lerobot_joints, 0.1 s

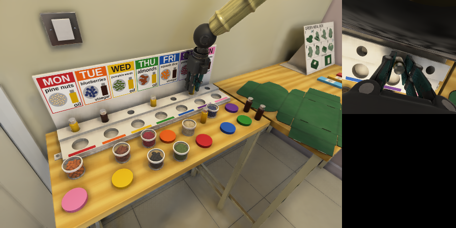R joints 132 27 17 101 -55 -39 50, 790 -310 928, 13 -3 -99, -26 -97 0, 24. Torso joints 648. Base. Camera 389 299 1328, 51 -60 -62, -73 -68 5
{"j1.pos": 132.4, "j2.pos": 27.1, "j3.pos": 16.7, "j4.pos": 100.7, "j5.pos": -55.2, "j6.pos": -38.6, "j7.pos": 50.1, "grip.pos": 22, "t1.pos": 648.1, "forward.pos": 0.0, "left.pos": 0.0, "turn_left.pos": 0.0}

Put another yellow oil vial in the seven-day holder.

{"j1.pos": 131.8, "j2.pos": 26.7, "j3.pos": 16.4, "j4.pos": 100.6, "j5.pos": -55.5, "j6.pos": -37.7, "j7.pos": 50.4, "grip.pos": 17, "t1.pos": 648.2, "forward.pos": 0.2, "left.pos": 0.0, "turn_left.pos": 0.0}
